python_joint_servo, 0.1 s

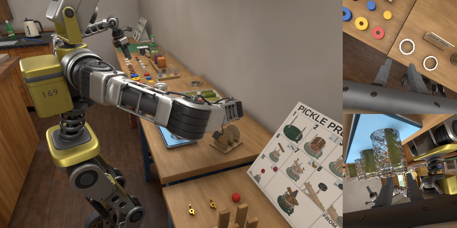R joints 77 70 -99 93 -27 87 69, 327 -234 979, -45 82 -37, -88 -48 -1, 28. L joints 73 87 -59 112 -92 88 24, 405 420 1062, 29 0 -96, 0 -100 0, 36. Torso joints 436. Base. Camera -88 -828 1413, 46 73 -50, 84 -55 -3
right.servo_j([1.339, 1.222, -1.720, 1.617, -0.480, 1.512, 1.199])
right.gripper.move(0.028)
left.servo_j([1.279, 1.525, -1.024, 1.947, -1.604, 1.544, 0.412])
left.gripper.move(0.036)
torso.move(0.436)
base.move(0.000, 0.000, 0.000)

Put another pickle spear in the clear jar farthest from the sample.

right.servo_j([1.379, 1.256, -1.701, 1.662, -0.497, 1.510, 1.253])
left.servo_j([1.279, 1.526, -1.024, 1.947, -1.603, 1.544, 0.412])
